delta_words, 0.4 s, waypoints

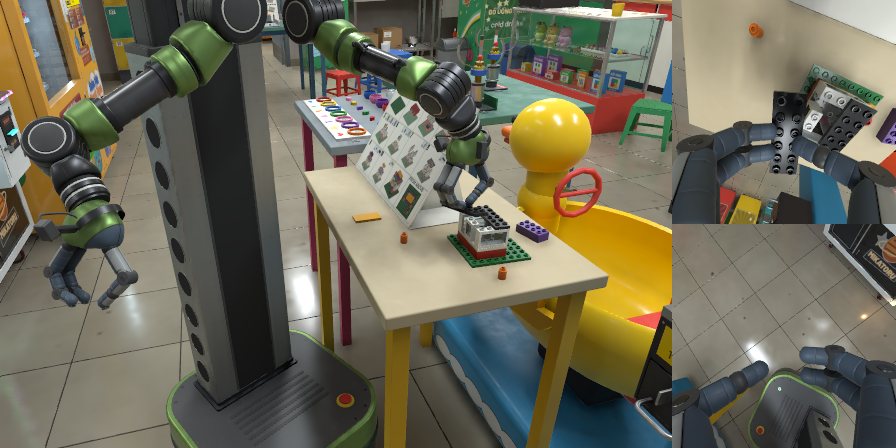R -367 422 575, -9 91 -41, -95 4 30, 30, tips 0 -24 130, 12 23 131, -12 23 131. L 237 430 882, -4 98 -18, 87 12 48, 14, tips 0 16 130, 12 -15 131, -12 -15 131. Base. Camera 542, -2 46 89, 100 3 0

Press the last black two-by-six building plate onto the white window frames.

R right 0 open 1t500500500i500500500m500500500 L right 28 down 13 away 17 tipaway 10 cw 19 tipright 4 close 14t500489493i500508496m500508496 B500500500
